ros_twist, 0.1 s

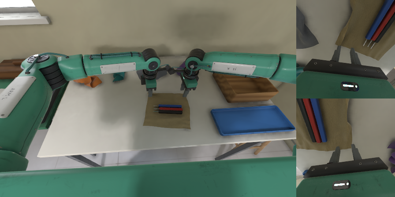R 561 -223 46, 0 0 -100, 100 6 0, 38. L 566 -35 49, 0 0 -100, -100 -7 0, 31. Head -3 53. Camera 130 -5 572, 60 -3 -80, -5 -100 0

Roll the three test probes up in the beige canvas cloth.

right_twist: {linear: {x: -0.027, y: -0.017, z: 0.010}, angular: {x: 0.00, y: 0.00, z: 0.00}}
right_gripper: {position: 0.038}
left_twist: {linear: {x: -0.009, y: -0.006, z: 0.001}, angular: {x: 0.01, y: -0.07, z: 0.00}}
left_gripper: {position: 0.028}
head: {pan: 0.00, tilt: 0.00}
